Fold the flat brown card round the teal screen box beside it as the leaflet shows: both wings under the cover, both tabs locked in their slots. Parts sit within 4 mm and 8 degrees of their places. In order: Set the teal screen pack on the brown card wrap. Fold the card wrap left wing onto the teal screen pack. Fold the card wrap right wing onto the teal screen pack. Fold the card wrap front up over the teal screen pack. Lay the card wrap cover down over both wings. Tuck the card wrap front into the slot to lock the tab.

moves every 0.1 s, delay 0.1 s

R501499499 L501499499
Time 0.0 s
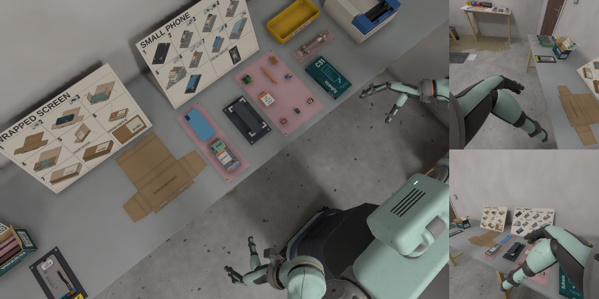C576 R605723339440564452432490572081t513490603i518589604m503590605e706744347 L506723238461568562557465574081t513510603i518411604m503411605e535705159

R501495498 L501496498e504494499
R502488497e502489497 L502489497e512483496
R503481497501500501500e505480495 L503481496501500501500e518471494
R503475497e507472492 L503475496e519464495
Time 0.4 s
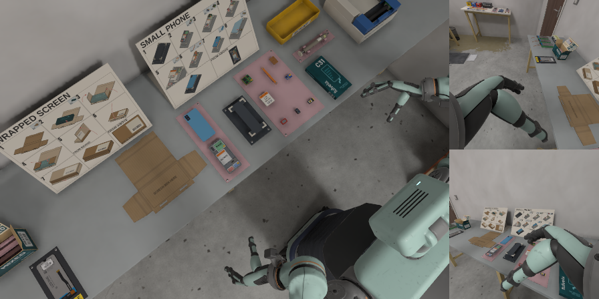C576 R605720339440564452432490572081t513490603i518589604m503590605e706742347 L506720238461568562557465574081t513510603i518411604m503411605e538702158

R503472497e506466492 L502472496e519461497
R501476499e506468492 L500476498e514464499
R500480500e506471493 L500480500e509468500
R499481500e506472493 L500481500e508469500
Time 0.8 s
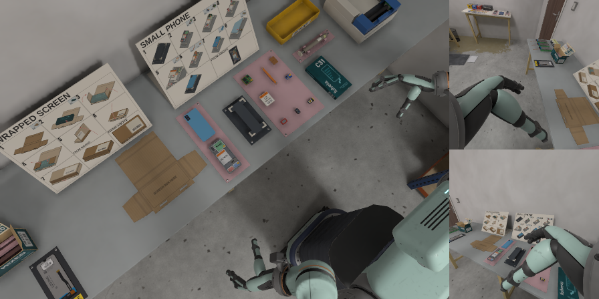C576 R606707338439563452432489572081t513490603i518589604m503590605e710725342 L507707237461568562557465574081t513510603i518411604m503411605e547682156

R500479500e506470493 L500479499e510468500
R501479499e506470493 L500480498e509469500
R501481499e505470493 L500480499e508470501
R500481500e505470493 L500480500e509470503
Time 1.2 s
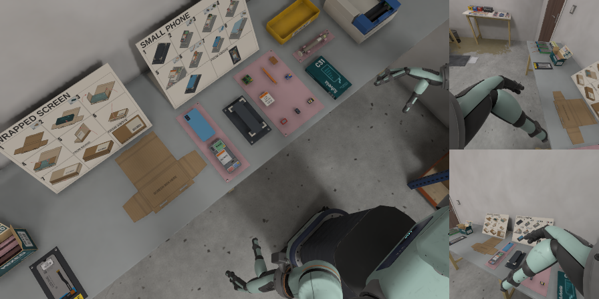C576 R606700338439563452432489572081t513490603i518589604m503590605e712715340 L507700237461568562557465574081t513510603i518411604m503411605e551671156

R499482501e503472494 L499482500e509471503
R499484501e503475496 L499484500e508471503
R499488500e503478496 L499488500e506471504
R499495500500500499500 L499495500500500499500e505481504
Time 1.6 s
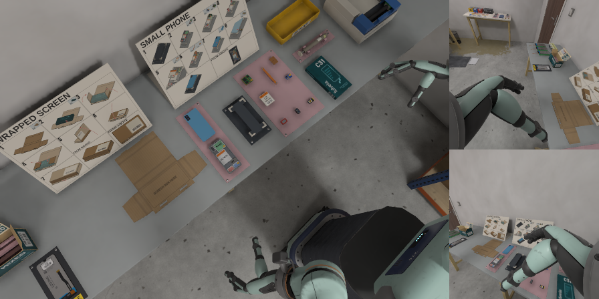C576 R605692339439563452432489572081t513490603i518589604m503590605e713703337 L506692238461568562557465574081t513510603i518411604m503411605e555658157

hold
hold
hold
hold
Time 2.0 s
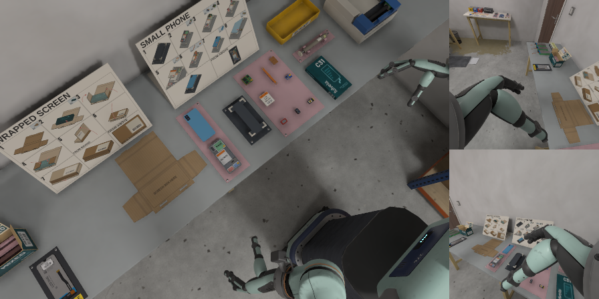C576 R605693339440564452431490572081t513490603i518589604m503590605e714700337 L506692238461568562557465574081t513510603i518411604m503411605e556653158

hold
B503503500
B510509500
B519517500
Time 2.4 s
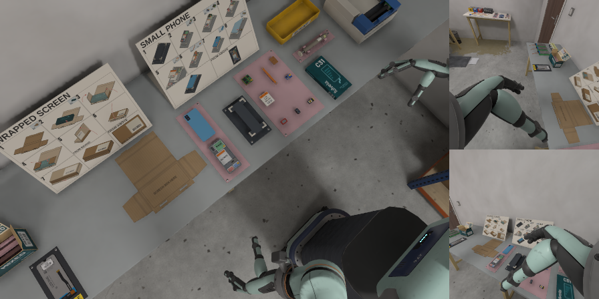C576 R605692339440564452432490572081t513490603i518589604m503590605e713700337 L506691238461568562557465574081t513510603i518411604m503411605e556653158

B528525500
B535531500
B540536500
B544539500
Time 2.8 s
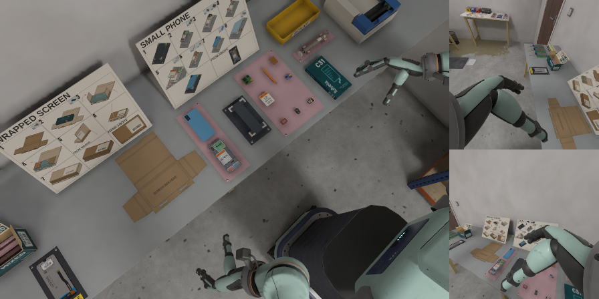C576 R586692341440564452432490572081t513490603i518589604m503590605e697699338 L487692240461568562557465574081t513510603i518411604m503411605e540654159

B546541500
B547542501
B547542501
B545540500
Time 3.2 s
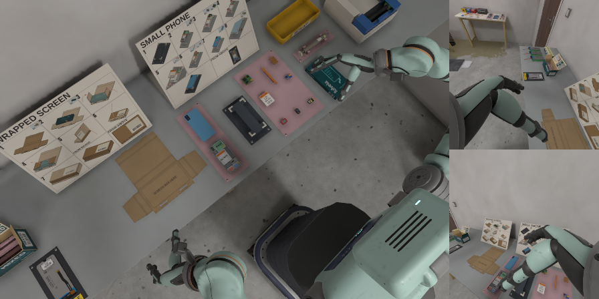C576 R558692343440564452431490572081t513490603i518589604m503590605e670700341 L459692242461568562557465574081t513510603i518411604m503411605e513653161

B541537500
B535532500
B529526500
B521519500
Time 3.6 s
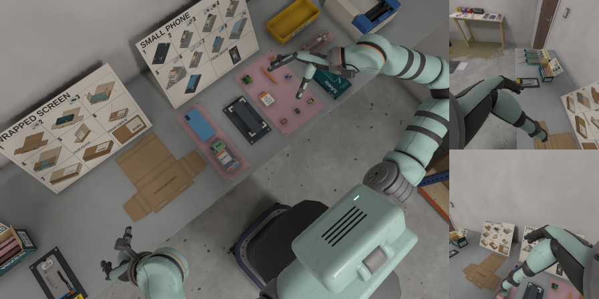C576 R533692345440564452431490572081t513490603i518589604m503590605e646700342 L435693244462568562557464574081t513510603i518411604m503411605e489653163

B513511500
hold
hold
hold
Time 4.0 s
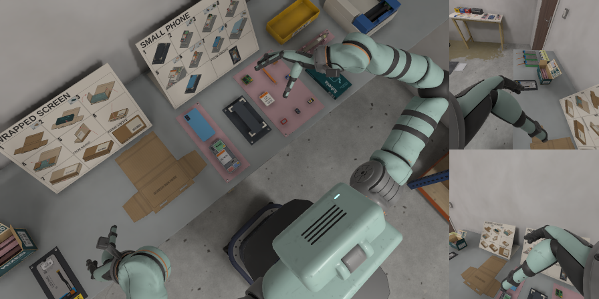C576 R527692345440564452431490572081t513490603i518589604m503590605e637700343 L429692244461568562557465574081t513510603i518411604m503411605e480653164

hold
hold
hold
hold
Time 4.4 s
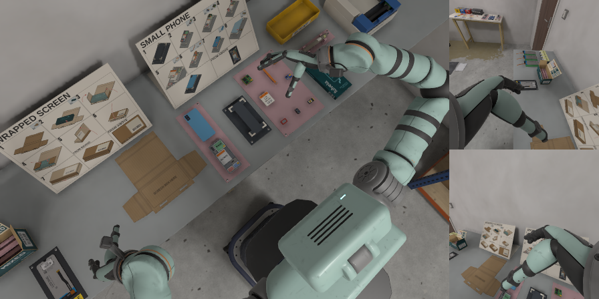C576 R528692346440564452431490572081t513490603i518589604m503590605e637700343 L430692244461568562557465574081t513510603i518411604m503411605e480653164

hold
hold
hold
hold
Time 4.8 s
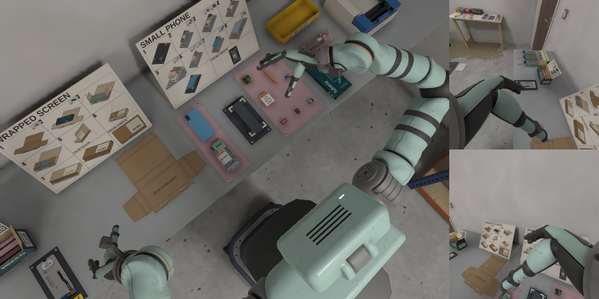C576 R528692345440564452431490572081t513490603i518589604m503590605e637700343 L430692244461568562557465574081t513510603i518411604m503411605e480653164

Rt500497499i500504498m500502499
Rt500490495i500512494m500508496
Rt498484491i500518489m500515491
Rt500483488i500518488m500516489
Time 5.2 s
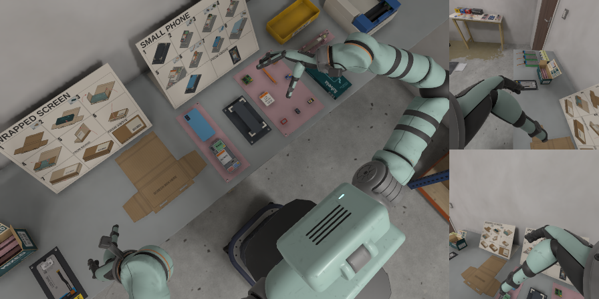C576 R528692346440564452431490572081t513484601i518594602m503594603e637700343 L430692244461568562557465574081t513510603i518411604m503411605e480653164

Rt500488490i500513490
Ri500509492m500508493
Ri500507493
Ri500505494
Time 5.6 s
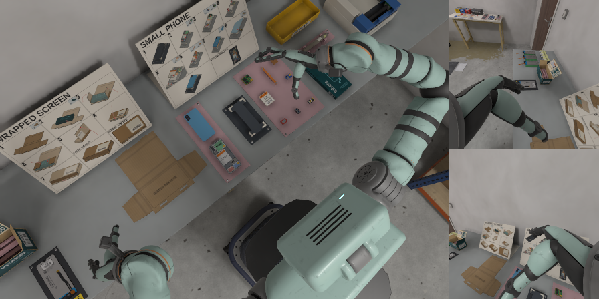C576 R528692345440564452431490572081t512470590i517608594m503609592e637700343 L430692244461568562557465574081t513510603i518411604m503411605e480653164

Ri500504495
Ri500503496 Li499500500m500507500
Ri501503496 Li497500500m500525495
Ri501502496 Li496500500m501545478
Li496500500m502544461
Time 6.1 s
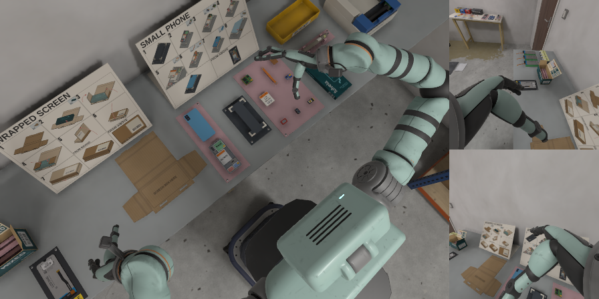C576 R528692345440564452431490572081t512469589i517610592m503611591e637700343 L430692244461568562557465574081t513510603i517411604m503420605e480653164

Lm501527463
Ri500499499 Lm500508480
Ri500499501 Lm501501493
Lm500501497
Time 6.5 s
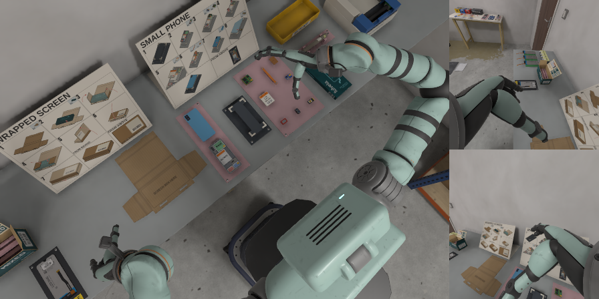C576 R528692345440564452431490572081t512469589i518611589m503611591e637700343 L430692244461568562557465574060t513510603i513412604m505463565e480653164

hold
L501500500501500499500
L503501502503501497500
L505503506505502494500e496502499
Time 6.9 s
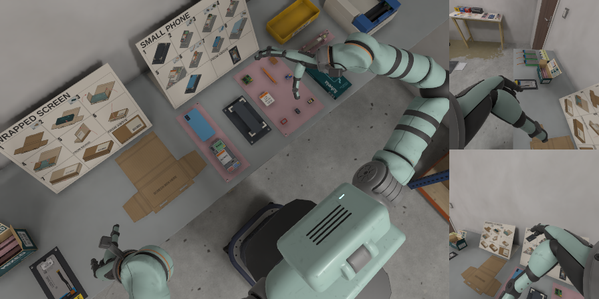C576 R528692345440564452431490572081t512469589i518610590m503611591e637700343 L430692245462568563556463574060t513511603i513412604m505464563e480653164

L508505509508503490500e496503499
L511506513512503487500e493505498
L514506517515503484500e490508497
L517504520518504481500e488509496
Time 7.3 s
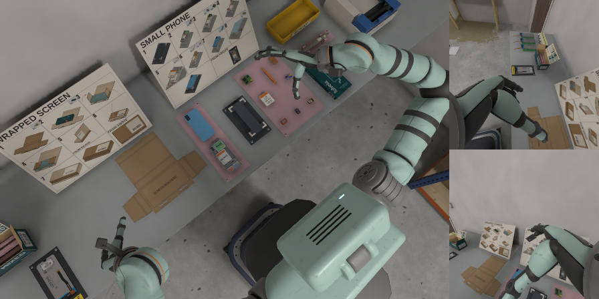C576 R528692345440564452431490572081t512469589i518610590m503611591e637700343 L435695251476563574552444565060t513511603i513412604m505464562e478655163

L520499523521504478500e486511496
L521493525524503474500e485513496
L521487527527501471500e483516495
L519478527530499468500e482518495
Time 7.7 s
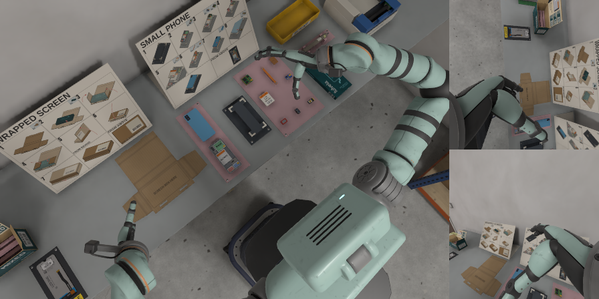C576 R528692345440564452431490572081t512469589i518610590m503611591e637700343 L444694263498539592527412538060t513511603i513412604m505464562e472659161

L515469525532497465500e482520494
L508461521534494462500e481522494
L497455516534491459500e480524495
L484451509534489456500e480526496
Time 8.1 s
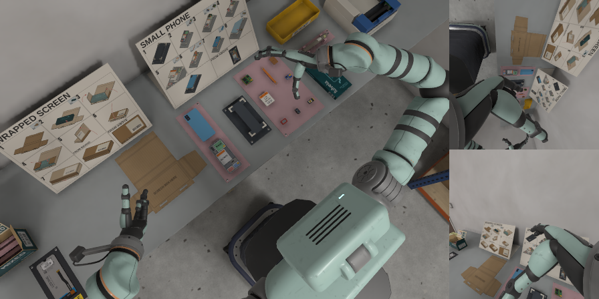C576 R528692345440564452431490572081t512469589i518610590m503611591e637700343 L449678274498490599474404490060t513511603i513412604m505464562e465667159

L471453502533487452500e481528496
L457459495531484449500e481529497
L445471488528482446500e482531497
L437486482524482444500e483532498
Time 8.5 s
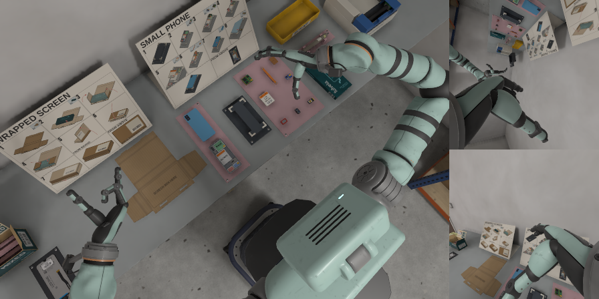C576 R528692345440564452431490572081t512469589i518610590m503611591e637700343 L432658274455461581429461442060t513511603i513412604m505464562e457678157

L434505479520483442500
L436524478517483440500e486532500
L442542479512485440500e487533501
L454557483508488441500e488534502
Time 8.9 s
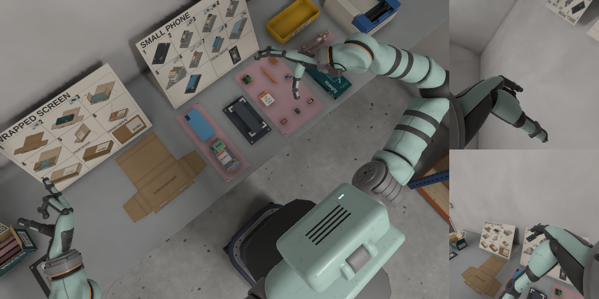C576 R528692345440564452431490572081t512469589i518610590m503611591e637700343 L402665265417502556449541424060t513511603i513412604m505464562e451691157

L468567487504491441500e489534504
L483572491501495443500e491532505
L499572495499499446500e493529504
L512568498497502449500e495526505
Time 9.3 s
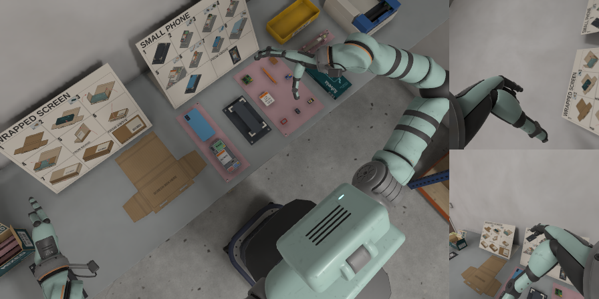C576 R528692345440564452431490572081t512469589i518610590m503611591e637700343 L390698260443565550509565425060t513511603i513412604m505464562e447705158

L522560500497506453500e495525507
L529550501497508457500e496524507
L533541501498510460500e497523507
L534531501499511465500e498520507
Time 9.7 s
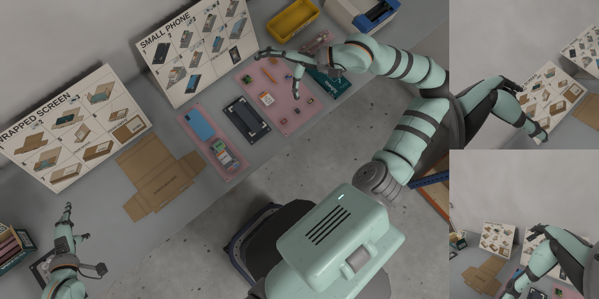C576 R528692345440564452431490572081t512469589i518610590m503611591e637700343 L405727261511586550543541419060t513511603i513412604m505464562e445720160

L532523500499511469500
L530516499500511473500
L526510499501510478500
L522505499502509482500
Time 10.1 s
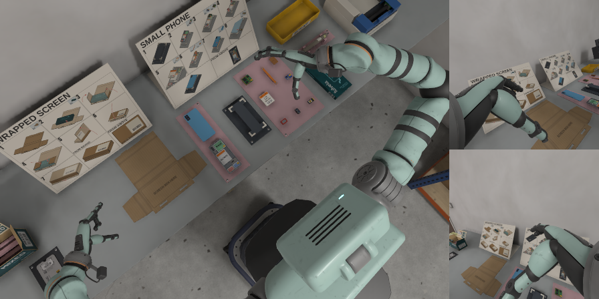C576 R528692345440564452431490572081t512469589i518610590m503611591e637699343 L419735261553572545543523413060t513511603i513412604m505464562e445727162

L517502499502508486500
L512501499501506490500
L508500498501503493500
L505499498
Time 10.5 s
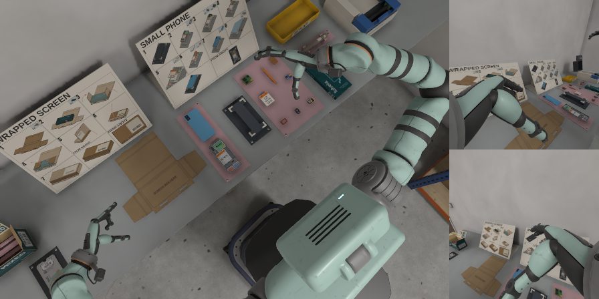C576 R528692345440564452431490572081t512469589i518610590m503611591e637699343 L424735260567562541538519409060t513511603i513412604m505464562e445730164

hold
hold
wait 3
L501498499
L501497499
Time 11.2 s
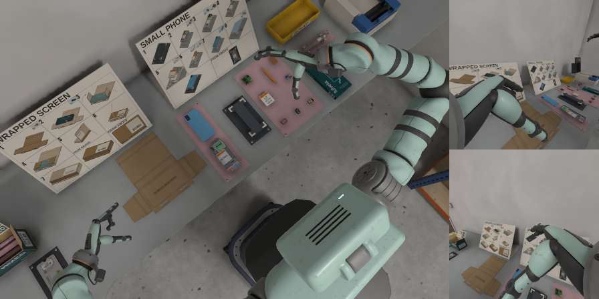C576 R528692345440564452431490572081t512469589i518610590m503611591e637699343 L425735260568560541538519410060t513511603i513412604m505464562e445730163

hold
hold
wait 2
R500498499497501501500
R499497498492501503500
